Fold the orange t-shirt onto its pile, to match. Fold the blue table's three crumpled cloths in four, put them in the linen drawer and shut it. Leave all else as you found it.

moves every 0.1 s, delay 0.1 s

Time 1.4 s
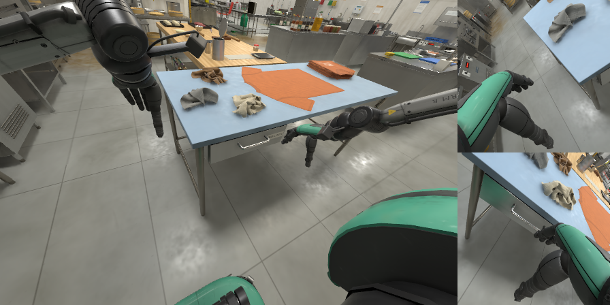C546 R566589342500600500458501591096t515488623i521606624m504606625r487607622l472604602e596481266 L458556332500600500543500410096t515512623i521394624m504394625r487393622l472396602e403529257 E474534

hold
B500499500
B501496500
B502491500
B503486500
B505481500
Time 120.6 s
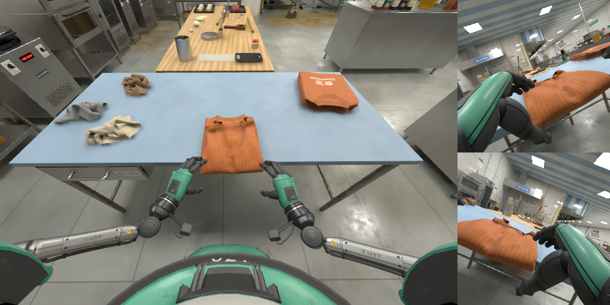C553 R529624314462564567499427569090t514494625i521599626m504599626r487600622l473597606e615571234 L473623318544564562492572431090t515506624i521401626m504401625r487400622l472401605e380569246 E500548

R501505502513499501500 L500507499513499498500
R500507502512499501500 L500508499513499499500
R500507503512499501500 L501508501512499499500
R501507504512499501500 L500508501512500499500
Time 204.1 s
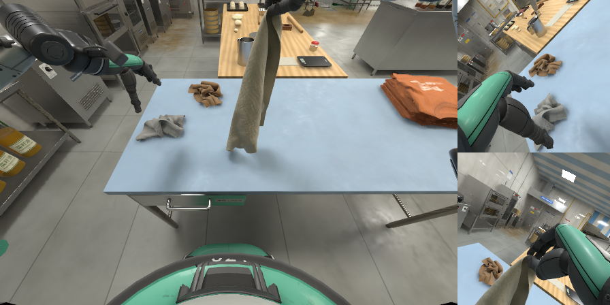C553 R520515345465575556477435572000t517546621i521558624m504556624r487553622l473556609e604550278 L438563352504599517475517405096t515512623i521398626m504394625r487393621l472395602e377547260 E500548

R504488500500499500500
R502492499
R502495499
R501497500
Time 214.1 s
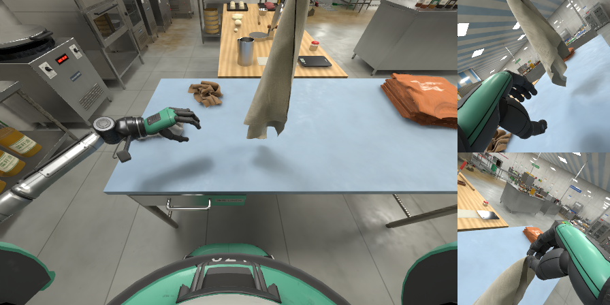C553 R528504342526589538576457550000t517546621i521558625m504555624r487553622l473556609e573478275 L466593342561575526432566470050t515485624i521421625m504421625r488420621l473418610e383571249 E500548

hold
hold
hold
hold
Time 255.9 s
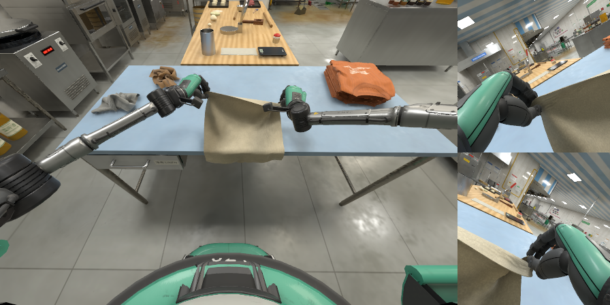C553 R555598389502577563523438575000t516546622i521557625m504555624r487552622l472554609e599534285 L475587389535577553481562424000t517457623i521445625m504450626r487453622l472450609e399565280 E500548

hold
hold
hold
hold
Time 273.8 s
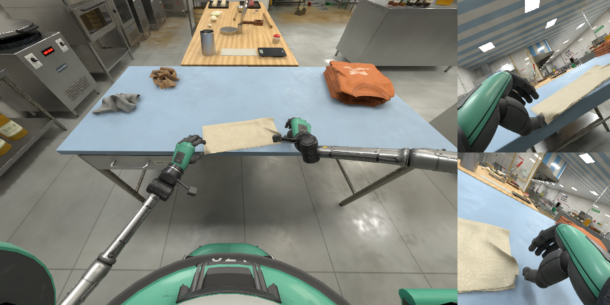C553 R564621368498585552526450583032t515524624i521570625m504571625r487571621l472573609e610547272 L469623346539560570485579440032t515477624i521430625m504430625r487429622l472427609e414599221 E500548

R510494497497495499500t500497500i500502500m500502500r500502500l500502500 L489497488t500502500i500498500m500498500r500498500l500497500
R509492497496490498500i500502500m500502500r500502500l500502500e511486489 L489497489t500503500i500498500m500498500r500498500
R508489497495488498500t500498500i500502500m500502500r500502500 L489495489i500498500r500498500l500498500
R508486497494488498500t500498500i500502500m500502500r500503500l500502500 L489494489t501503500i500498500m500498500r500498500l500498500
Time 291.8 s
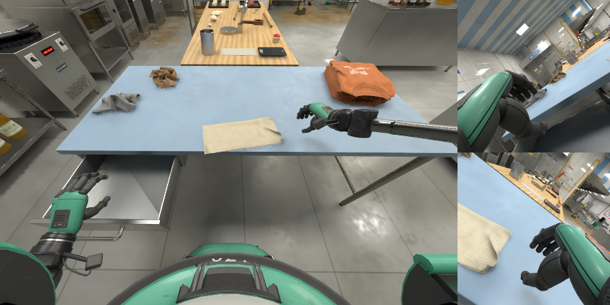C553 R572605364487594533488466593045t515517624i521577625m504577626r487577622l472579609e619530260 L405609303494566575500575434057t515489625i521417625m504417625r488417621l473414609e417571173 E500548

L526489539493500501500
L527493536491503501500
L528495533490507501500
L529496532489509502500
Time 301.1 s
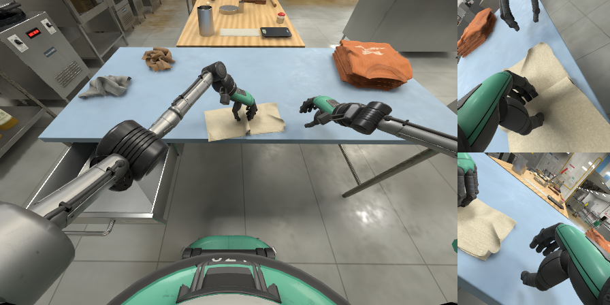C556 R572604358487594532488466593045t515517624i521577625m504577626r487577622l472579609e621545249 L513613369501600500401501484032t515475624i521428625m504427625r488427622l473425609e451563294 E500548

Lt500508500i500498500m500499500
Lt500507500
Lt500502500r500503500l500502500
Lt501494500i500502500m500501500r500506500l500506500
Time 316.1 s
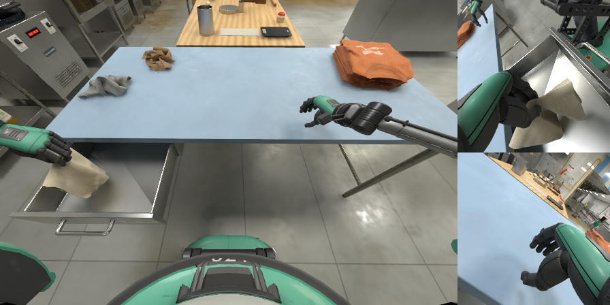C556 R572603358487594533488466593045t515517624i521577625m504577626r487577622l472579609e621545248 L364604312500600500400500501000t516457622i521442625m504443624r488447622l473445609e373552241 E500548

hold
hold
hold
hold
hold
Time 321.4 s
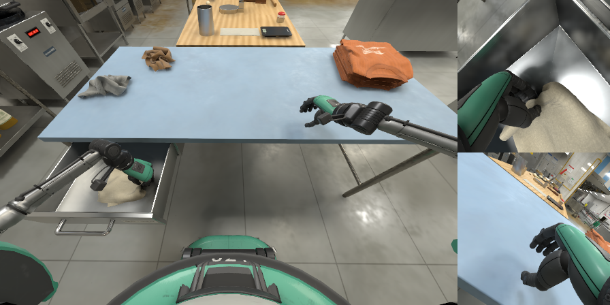C556 R572603358487594533488466593045t515517624i521577625m504577626r487577622l472579609e621545248 L407647312452588500412452501000t516457622i521442625m504444624r488447622l473445609e382572240 E500548

L500501506500500502500
L500501505
L501501505500501502500
L500502505500501502500
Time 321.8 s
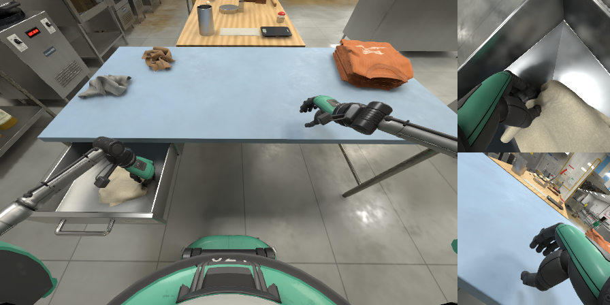C556 R572603358487594533488466593045t515517624i521577625m504577626r487577622l472579609e621545248 L407647315450587500413450501000t516457622i521442625m504444624r488447622l473445609e384574242 E500548

L499503504500500502500
L499504504
L500504503500500502500
L499505502
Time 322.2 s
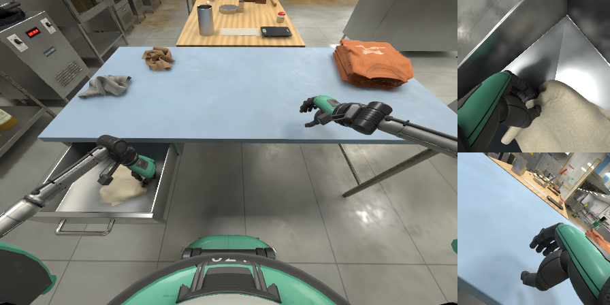C556 R572603358487594533488465593045t515517624i521577625m504577626r487577622l472579609e621545248 L407648317448585500415448501000t516458622i521443625m504444624r488447622l473445609e385575244 E500548

hold
hold
hold
L498502500500500499500
L497500499499499497500
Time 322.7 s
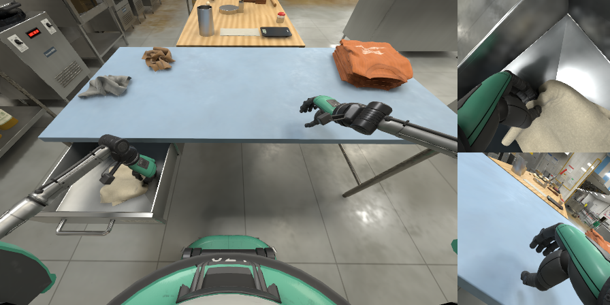C556 R572603358487593533488465593045t515517624i521577625m504577626r487577622l472579609e621545249 L407648317447585501415447501000t516458622i521444624m504445624r488447622l473445609e385575244 E500548

L497496498499499495500
L496492497499499494500
L496488497498499492500
L496486497498499491500
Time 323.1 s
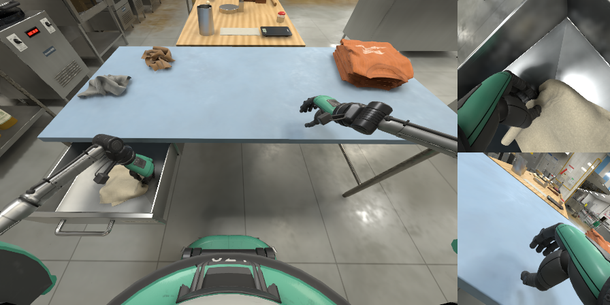C556 R572603358487594533488466593045t515517624i521577625m504577626r487577622l472579609e622544248 L406647316453588499412453501000t516458622i521443625m504444624r488447622l473445609e384573243 E500548

L496486496497499490500
L495486496497499490500
L494486496497499489500
L494486497497499488500
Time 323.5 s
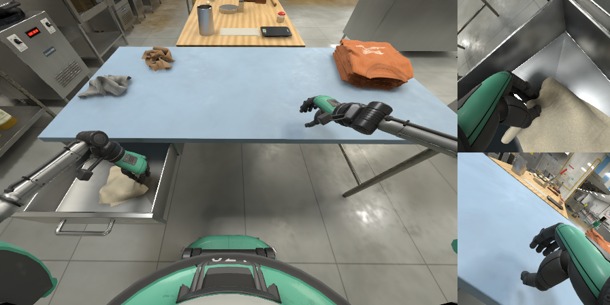C556 R572603358487594533488466593045t515517624i521577625m504577626r487577622l472579609e621544248 L405640314468595495405468501000t516458622i521443625m504444624r488447622l473445609e381570241 E500548

L493486497496499488500
L492487497496499489500
L492488497496500489500
L493489497497500489500
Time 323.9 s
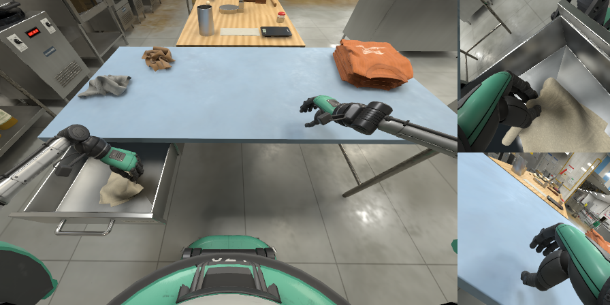C556 R572603358487594533488466593045t515517624i521577625m504577626r487577622l472579609e621545248 L402635313485598489401485501000t516458622i521443625m504444624r488447622l473445609e380568241 E500548

L493490497497500490500
L493491498497499491500
L494492499497499492500
L495493499497500493500
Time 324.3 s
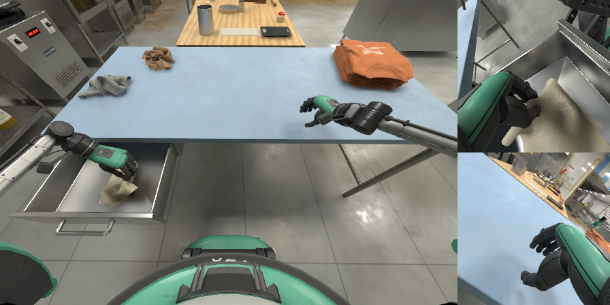C556 R572603358487594533488466593045t515517624i521577625m504577626r487577622l472579609e621545248 L400631312500599485400500501000t516457622i521442625m504444624r488447622l473445609e381569242 E500548

L496495499498500495500
L497497499499500496500
L498498499499500498500
hold
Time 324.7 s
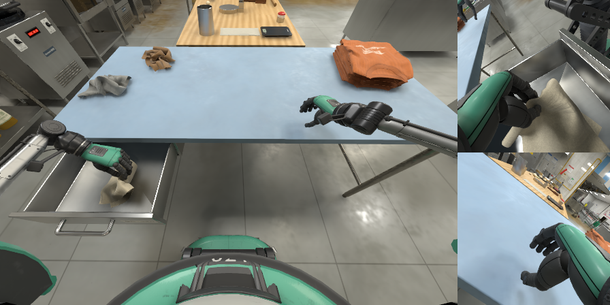C556 R572603358487594533488466593045t515517624i521577625m504577626r487577622l472579609e621544248 L399629311507598483400507501000t516457622i521442625m504444624r488447622l473445609e381569243 E500548

hold
hold
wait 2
L498498500
L497497500501501501500
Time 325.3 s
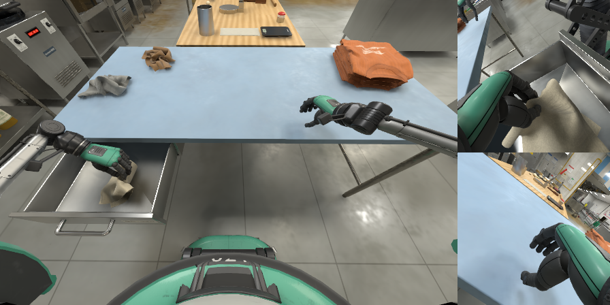C556 R572603358487594533488466593045t515517624i521577625m504577626r487577622l472579609e621545248 L399629311507598482400507501000t516457622i521442625m504444624r488447622l473445609e381569243 E500548

L494495500
L493493500502501501500
L491490500502502501500
L491490500502502501500
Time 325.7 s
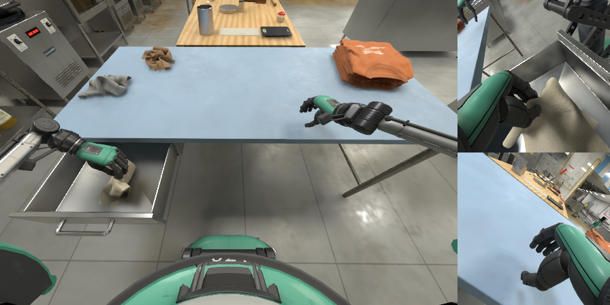C556 R572603358487594533488466593045t515517624i521577625m504577626r487577622l472579609e621545248 L395626311505599485400506503000t516457622i521442625m504444624r488447622l473445609e380567243 E500548

L490488500502502501500
L489487499502502502500
L489486500503503502500
L489486500503503502500
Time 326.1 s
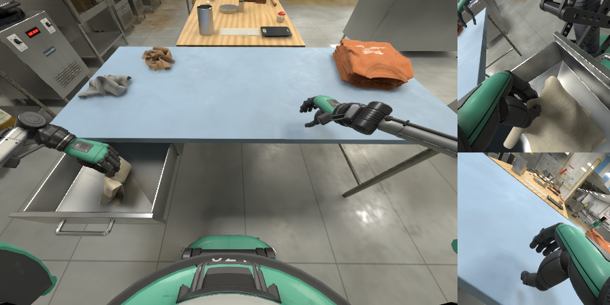C556 R572603358487594533488466593045t515517624i521577625m504577626r487577622l472579609e621545248 L391621311502599488400503507000t516457622i521442625m504444624r488447622l473445609e378564242 E500548

L489485500503503502500
L490484500503503501500
L491484500503503502500
L492484499503503502500
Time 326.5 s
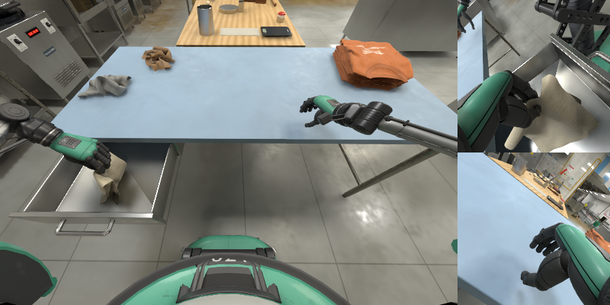C556 R572603358487594533488466593045t515517624i521577625m504577626r487577622l472579609e621545248 L386614312499600493401500511000t516457622i521442625m504444624r488447622l473445609e376560241 E500548

L492485499503503502500
L493485500503503502500
L494486501502503502500
L495486501502503502500
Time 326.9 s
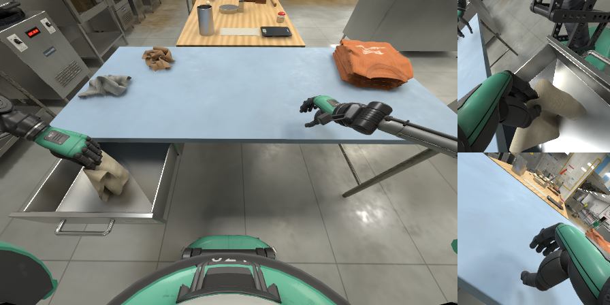C556 R572603358487594533488466593045t515517624i521577625m504577626r487577622l472579609e621545248 L383608312496600497401497516000t516457622i521442625m504444624r488447622l473445609e374556240 E500548

L496488501502503502500
L497489500502503502500
L497492500502502501500
L498494500
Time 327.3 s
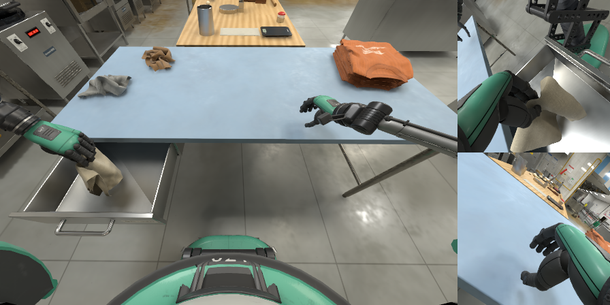C556 R572603358487594533488466593045t515517624i521577625m504577626r487577622l472579609e621545248 L382603312494600501402494519000t516457622i521442625m504444624r488447622l473445609e373554239 E500548

hold
hold
L500499500
hold
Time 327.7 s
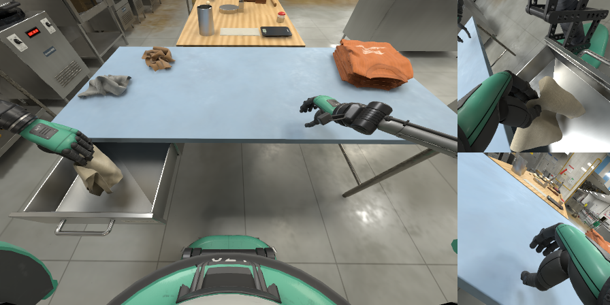C556 R572603358487594533488466593045t515517624i521577625m504577626r487577622l472579609e621544248 L381603312494600501402494519000t516457622i521442625m504444624r488447622l473445609e373554239 E500548

hold
hold
B500506500
B500518500
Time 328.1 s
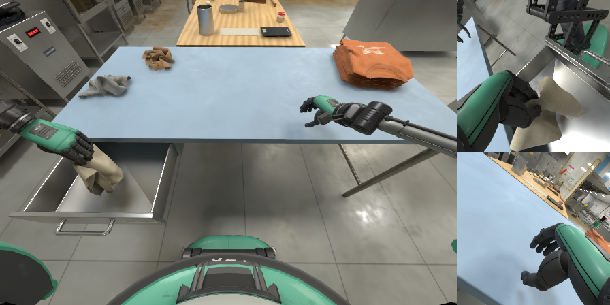C556 R572603358487594533488466593045t515517624i521577625m504577626r487577622l472579609e621545248 L381602312494600501402494519000t516457622i521442625m504444624r488447622l473445609e373554239 E500548

L498501500 B500532501
B500542501
B500547501
B500546500
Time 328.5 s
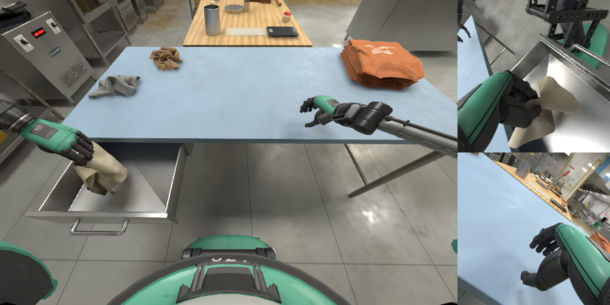C556 R572603358487594533488466593045t515517624i521577625m504577626r487577622l472579609e622545248 L381603312494600501402494519000t516457622i521442625m504444624r488447622l473445609e374554239 E500548

B500540501
B501529501
B501514500
hold
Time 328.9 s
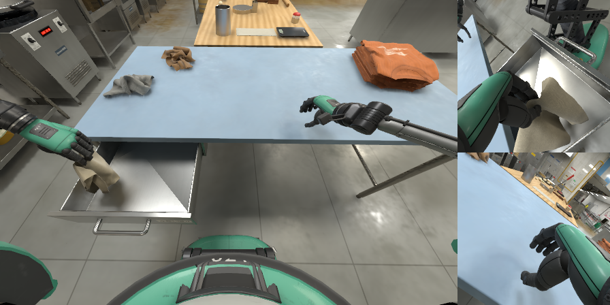C556 R573603358488594533487466593045t515517624i521577625m504577626r487577622l472579609e623545248 L382603312494600501402494519000t516457622i521442625m504444624r488447622l473445609e375554239 E500548

hold
hold
hold
hold
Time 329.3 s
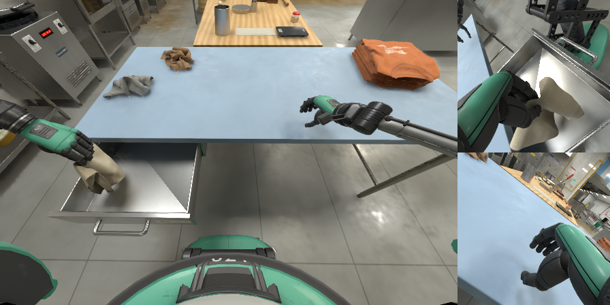C556 R572603358487594533488465593045t515517624i521577625m504577626r487577622l472579609e621545248 L381602312494600501402494519000t516457622i521442625m504444624r488447622l473445609e373554239 E500548

hold
hold
hold
hold
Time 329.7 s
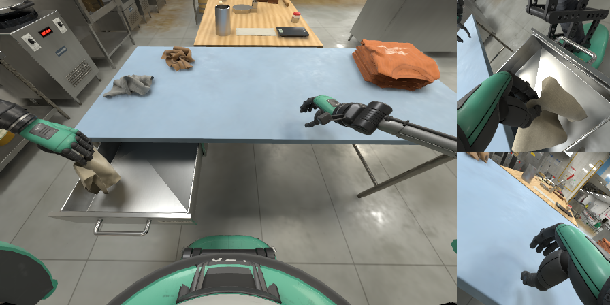C556 R572603358487594533488466593045t515517624i521577625m504577626r487577622l472579609e621544248 L381602312494600501402494519000t516457622i521442625m504444624r488447622l473445609e373554239 E500548

hold
hold
hold
hold
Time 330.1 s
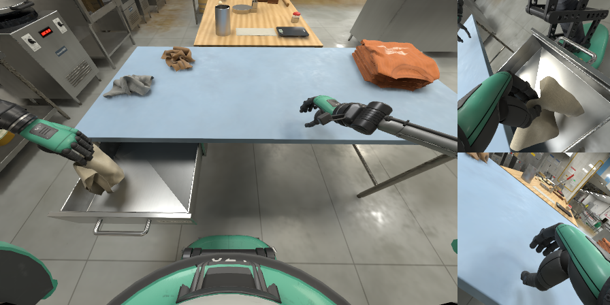C556 R572603358487594533488466593045t515517624i521577625m504577626r487577622l472579609e622544248 L381603312494600501402494519000t516457622i521442625m504444624r488447622l473445609e373554239 E500548

hold
hold
hold
hold
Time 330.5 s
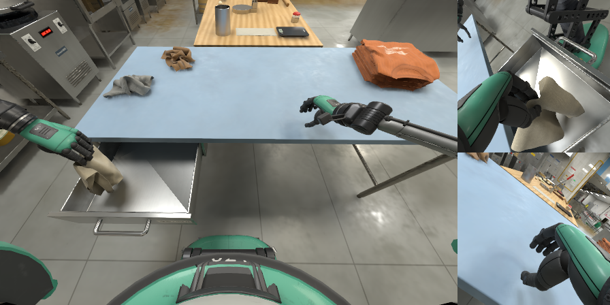C556 R572603358487594533488466593045t515517624i521577625m504577626r487577622l472579609e621545248 L381603312494600501402494519000t516457622i521442625m504444624r488447622l473445609e373554239 E500548

hold
hold
hold
hold
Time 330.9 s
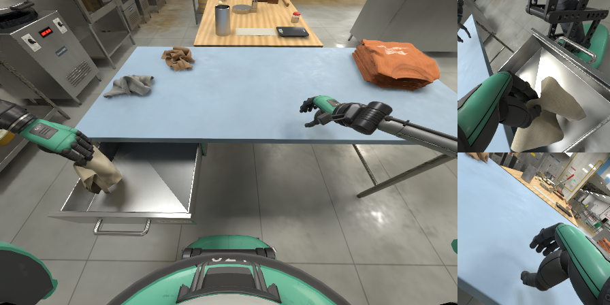C556 R572603358487594533488466593045t515517624i521577625m504577626r487577622l472579609e621545248 L381603312494600501402494519000t516457622i521442625m504444624r488447622l473445609e373554239 E500548

hold
hold
hold
hold
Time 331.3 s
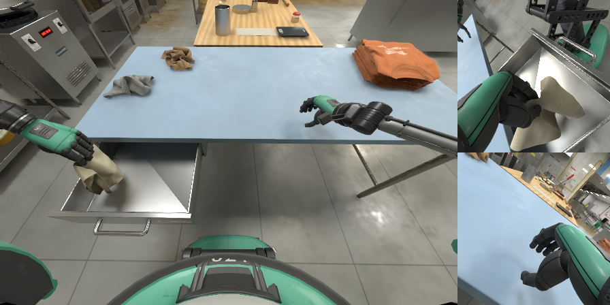C556 R572603358487594533488466593045t515517624i521577625m504577626r487577622l472579609e621545248 L381603312494600501402494519000t516457622i521442625m504444624r488447622l473445609e373554239 E500548

hold
hold
hold
hold
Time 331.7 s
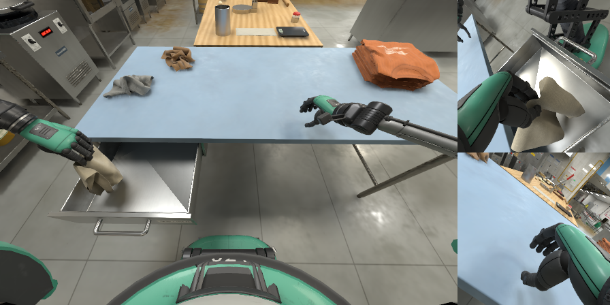C556 R572603358487594533488466593045t515517624i521577625m504577626r487577622l472579609e621545248 L381603312494600501402494519000t516457622i521442625m504444624r488447622l473445609e373554239 E500548

hold
hold
hold
hold
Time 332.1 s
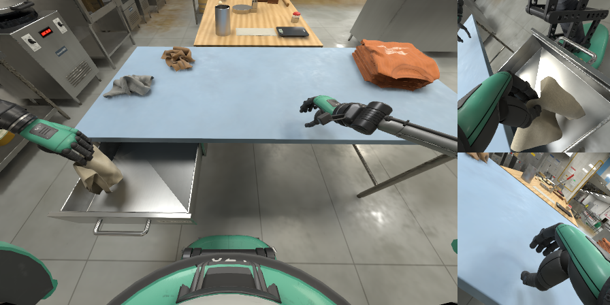C556 R572603358487594533488466593045t515517624i521577625m504577626r487577622l472579609e621545248 L381603312494600501402494519000t516457622i521442625m504444624r488447622l473445609e373554239 E500548

hold
hold
hold
hold
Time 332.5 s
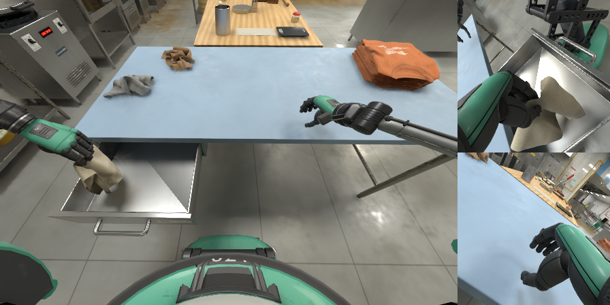C556 R572603358487594533488466593045t515517624i521577625m504577626r487577622l472579609e621545248 L381603312494600501402494519000t516457622i521442625m504444624r488447622l473445609e373554239 E500548

hold
hold
hold
hold
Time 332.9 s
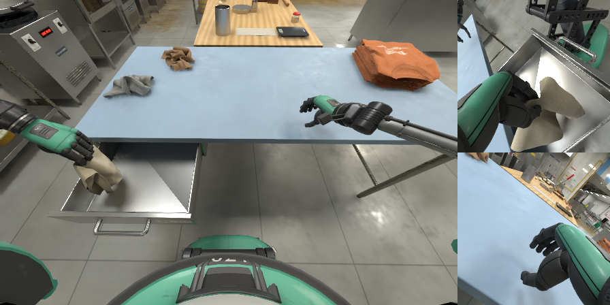C556 R572603358487594533488466593045t515517624i521577625m504577626r487577622l472579609e621545248 L381603312494600501402494519000t516457622i521442625m504444624r488447622l473445609e373554239 E500548

hold
hold
hold
hold
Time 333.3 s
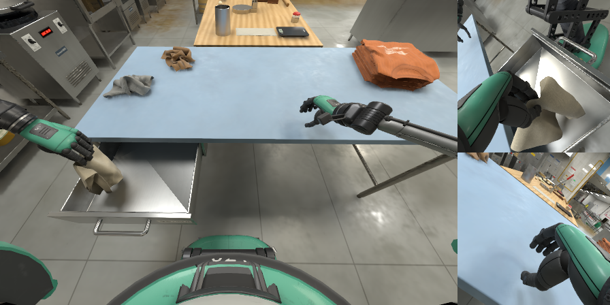C556 R572603358487594533488466593045t515517624i521577625m504577626r487577622l472579609e621545248 L381603312494600501402494519000t516457622i521442625m504444624r488447622l473445609e373554239 E500548

hold
L503500500
L506500500500501500500
L509499499
L512499499500502499500
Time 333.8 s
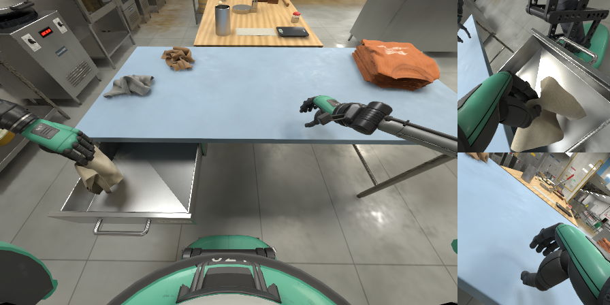C556 R572603358487594533488466593045t515517624i521577625m504577626r487577622l472579609e621545248 L383603312494600501402494520000t516457622i521442625m504444624r488447622l473445609e373554239 E500548

L516500499500502499500
L519500499500503499500
L522500499500503500500
L524500499500503499500
